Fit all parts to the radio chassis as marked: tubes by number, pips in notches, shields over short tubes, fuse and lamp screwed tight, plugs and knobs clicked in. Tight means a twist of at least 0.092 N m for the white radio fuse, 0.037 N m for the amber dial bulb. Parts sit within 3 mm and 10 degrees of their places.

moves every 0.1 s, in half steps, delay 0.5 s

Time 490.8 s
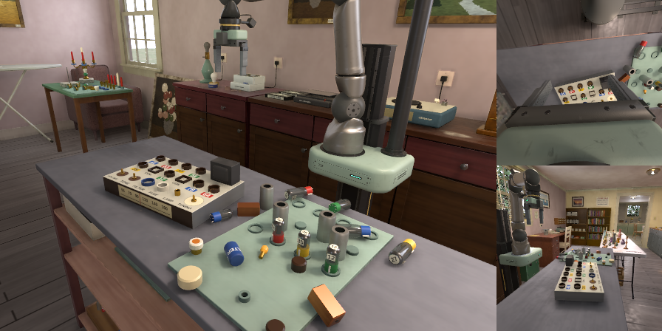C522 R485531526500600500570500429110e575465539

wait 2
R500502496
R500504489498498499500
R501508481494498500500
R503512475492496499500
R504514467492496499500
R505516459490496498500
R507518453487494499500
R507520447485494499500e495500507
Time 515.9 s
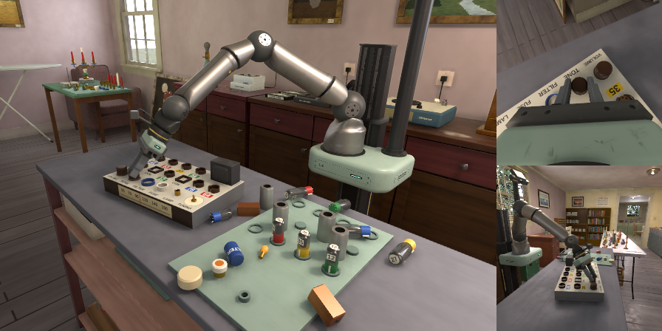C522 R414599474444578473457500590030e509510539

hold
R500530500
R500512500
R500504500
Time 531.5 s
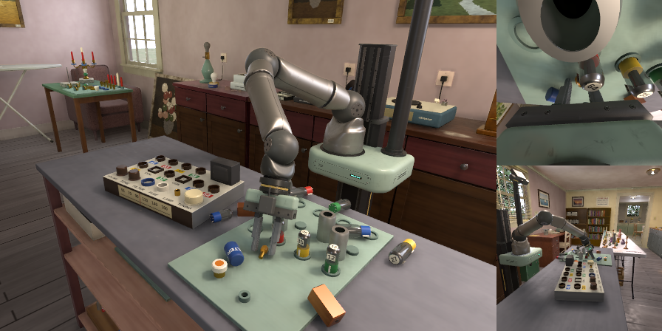C522 R509612400484590459593500463029e510522506

hold
R500500500500500500497
hold
R500500500500500500497
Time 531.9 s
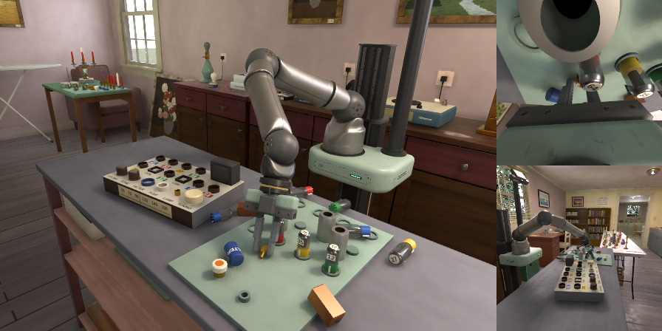C522 R509612400484590459593500463023e510523506

hold
hold
hold
hold
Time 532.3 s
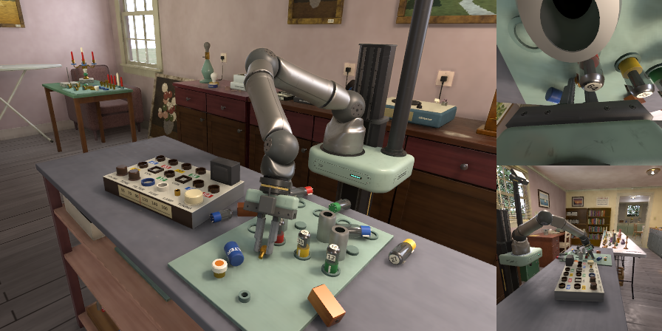C522 R509612400484590459593500463017e510523506

hold
R497470503498504499500
R490444509496510494500
R474448524489526479500
R456466537483544466500
R449474545481550461500
R451478543482550459500
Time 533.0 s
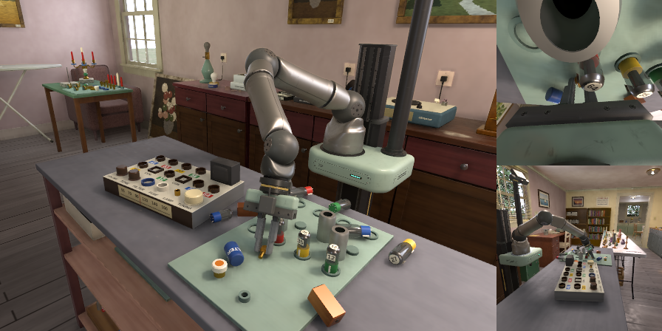C522 R508609400483590459592499461016e510521507

R449482545483550455500
R449480545486548454500
R449478545487546455500
R449478545488546453500
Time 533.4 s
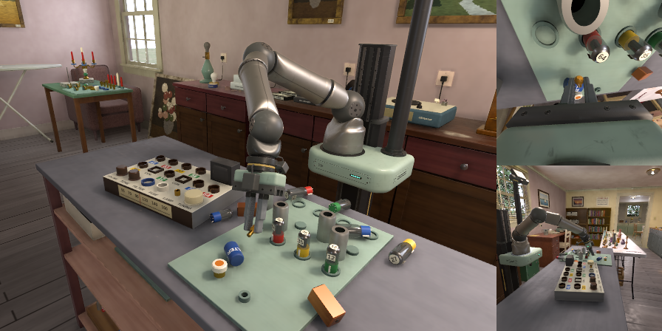C522 R499600409492587452571471435016e507519520

R451480545491546451500
R449480543491546450500
R449480543493544450500
R449482545496542449500
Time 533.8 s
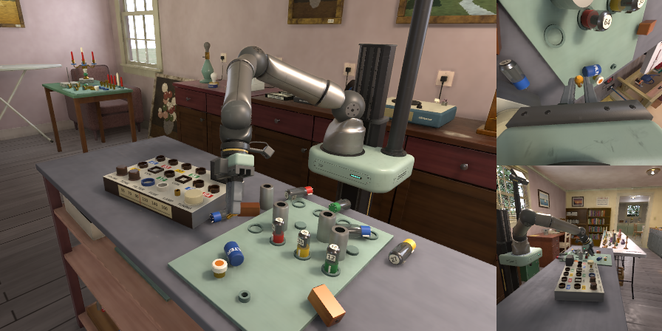C522 R489595417501583445534448422016e502524536

R451486545497540447500
R451492545497540445500
R451496545500538444500e494544528
R451496543502536445500e492552521
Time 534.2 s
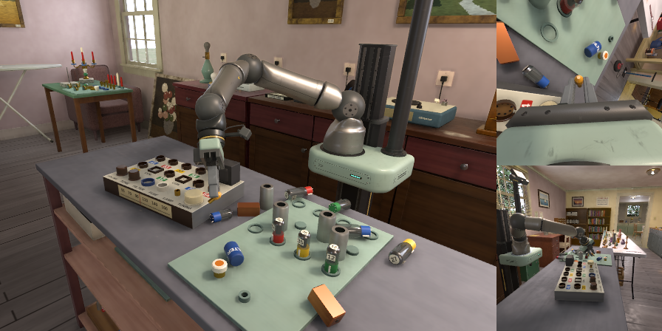C522 R477591427511577437483439422016e500530548

R449498545504536444500e493564519
R451502545504534444500e491572512
R455516539505530448500e494568504
R464526531505524459500e497556501
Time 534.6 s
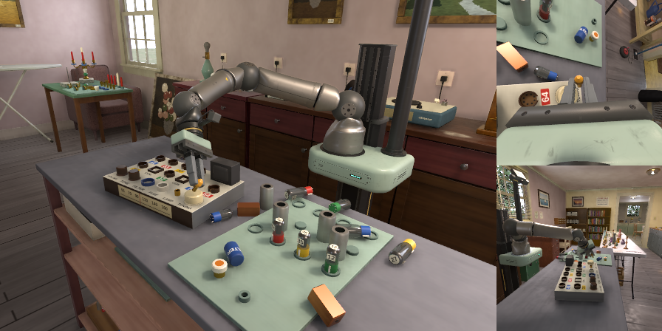C522 R466588437521569431438455436016e499539556

R480520518502512477500e497536497
R493506506501504492500
R501500498
hold
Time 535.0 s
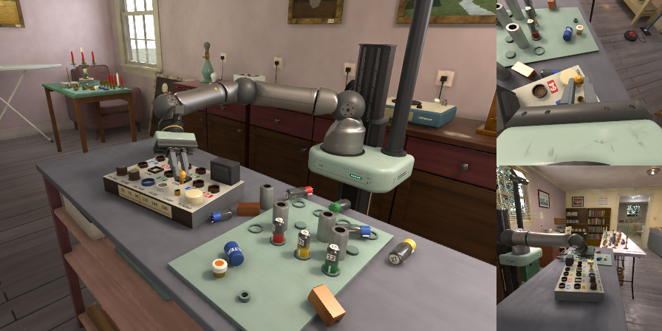C522 R455590447531560426411490455016e497553558

R500502500
R500508500
R501516498
R501518498
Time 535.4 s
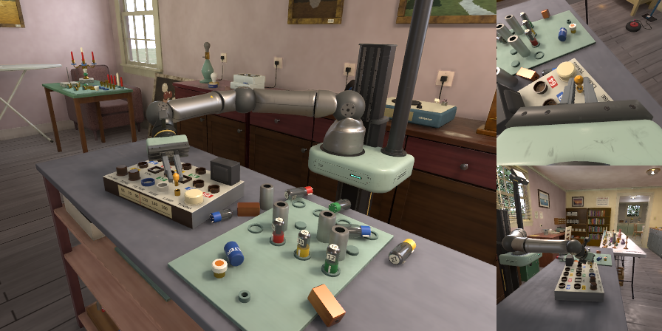C522 R453592449533558425408501460016e497558558

R500516500
R500516500
R500520500
R501514498
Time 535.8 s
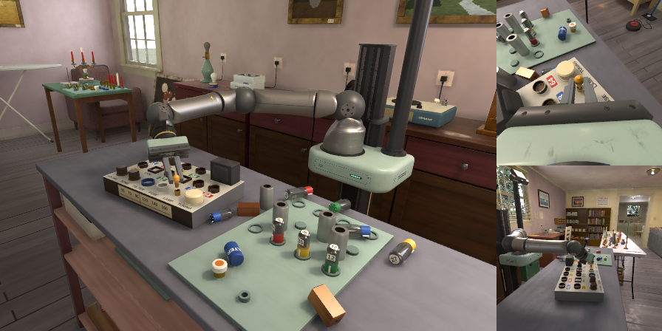C522 R453594449533558425408501460016e497559558

hold
hold
R498506499502516501500
R498506499502532501500
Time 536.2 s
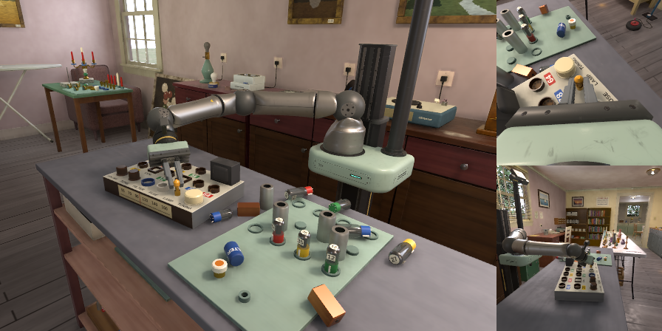C522 R453598449533558425408500460016e497561558

R498506499502546501500
R498506499502556501500
R498506499502560501500
R498506499501558498500
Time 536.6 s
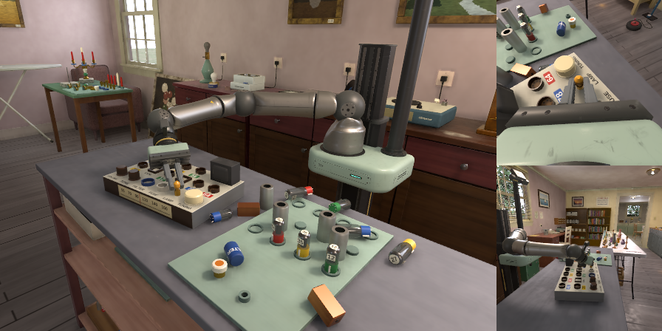C522 R453598449529558424406500465016e497561561

R500506500501548498500
R500506500501538498500
R500504500501522498500
hold
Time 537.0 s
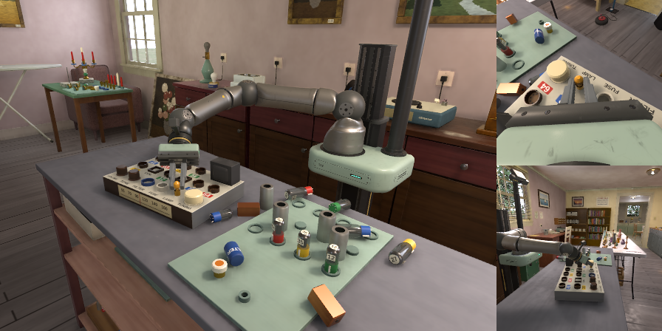C522 R453598449492558419400499509016e501549573

hold
R500504500503498499510
hold
hold
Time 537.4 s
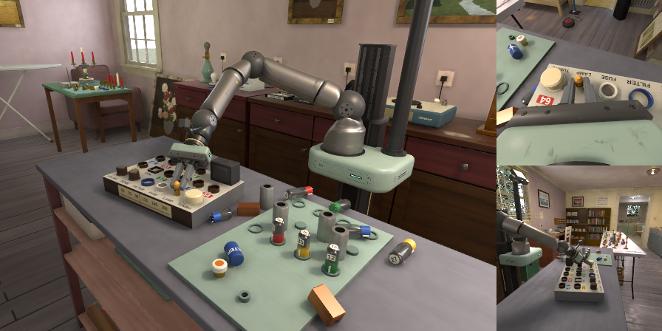C522 R453598449474558423405500532016e506524567

hold
R501498498502498501500
R500494494510478497500e486550514
R500488489521456495500
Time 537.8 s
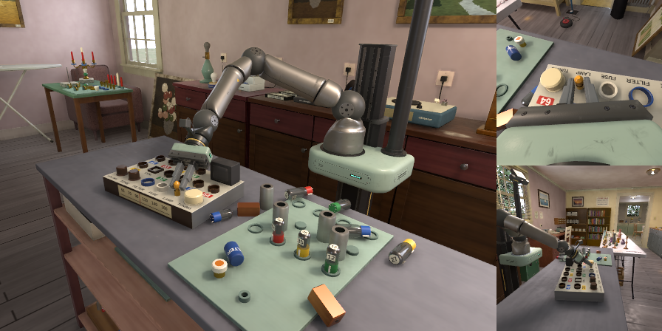C522 R453598449474558423405500532026e506524567

R500492496529436498500e468580471
R505498498534422500500
R506504500538416506500
R507504503538414512500
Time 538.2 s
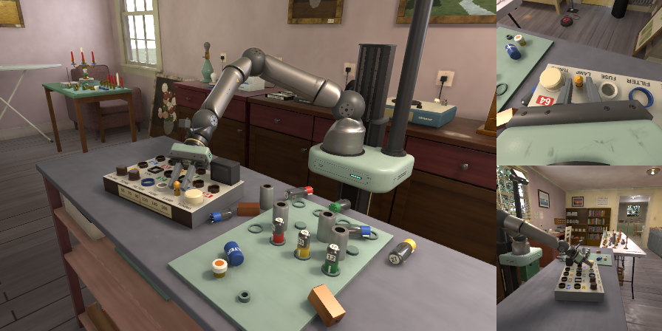C522 R453598448480561423403500525026e504529568

R507504503538412519500
R503506503533412525500
R500504504528414532500
R495502509525414535500e519472424
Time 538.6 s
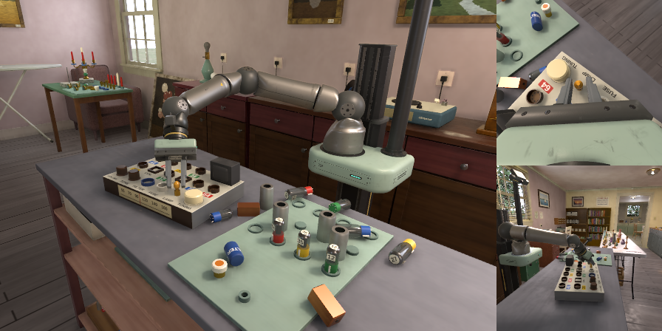C522 R453597448518579441405499470026e498542554

R495502507517414539500e513462454
R497502503510414540500e508464490
R497502503506426534500
R497502501501444526497
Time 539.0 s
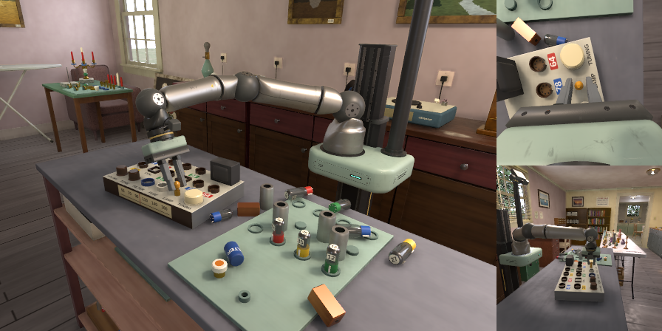C522 R454598449529593479444499417026e498541528

R498502499498468516500
R500500500500488506497
hold
R500500500500502500497
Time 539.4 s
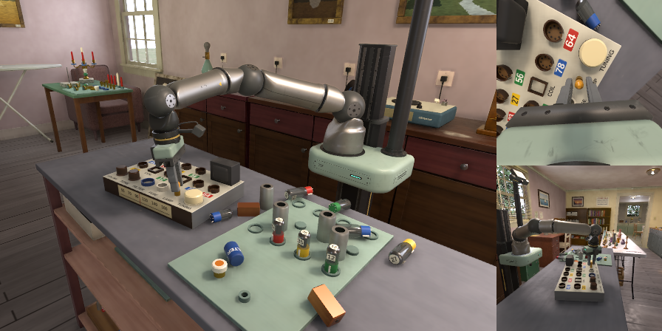C522 R453598449507600500504500400026e500534524

hold
R500500500500500500497
hold
R500500500500504500500
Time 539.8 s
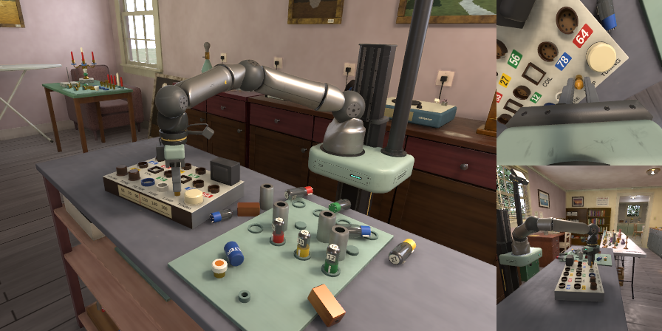C522 R453598449500600500519500402020e500532526

R500500500500524500500
R500500500500548500500
R500500500500574500500
R500500500500592500500
R500500500500600500500
